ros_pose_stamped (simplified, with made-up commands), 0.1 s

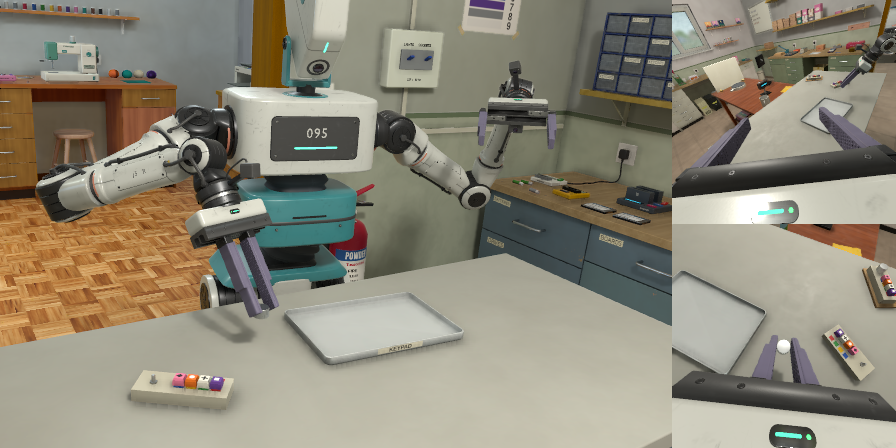R 532 -239 85, 55 24 -80, 39 -92 -1, 24. L 358 361 308, 76 -58 -30, -63 -78 -6, 128. Base. Camera 1401 -536 518, -86 41 -30, 41 91 7
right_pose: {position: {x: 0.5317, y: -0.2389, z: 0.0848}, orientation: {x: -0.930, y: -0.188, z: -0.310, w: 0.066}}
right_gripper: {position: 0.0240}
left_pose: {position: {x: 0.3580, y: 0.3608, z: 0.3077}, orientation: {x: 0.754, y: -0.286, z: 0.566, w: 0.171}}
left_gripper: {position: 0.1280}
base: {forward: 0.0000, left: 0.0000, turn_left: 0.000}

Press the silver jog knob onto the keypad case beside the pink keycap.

right_pose: {position: {x: 0.5527, y: -0.2906, z: 0.0848}, orientation: {x: -0.930, y: -0.187, z: -0.311, w: 0.064}}
right_gripper: {position: 0.0002}
left_pose: {position: {x: 0.3580, y: 0.3607, z: 0.3076}, orientation: {x: 0.755, y: -0.286, z: 0.565, w: 0.171}}
